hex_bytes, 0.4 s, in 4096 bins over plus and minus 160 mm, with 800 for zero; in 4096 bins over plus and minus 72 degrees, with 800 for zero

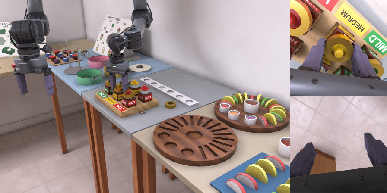R -393 377 889, 1 100 -5, 98 -3 -21, 94. L -134 487 1170, 0 100 0, -89 0 46, 51. Base. Camera 573, -1 42 91, 100 3 0

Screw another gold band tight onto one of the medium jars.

8008008008008008000008048097FE8058048F8935800800800
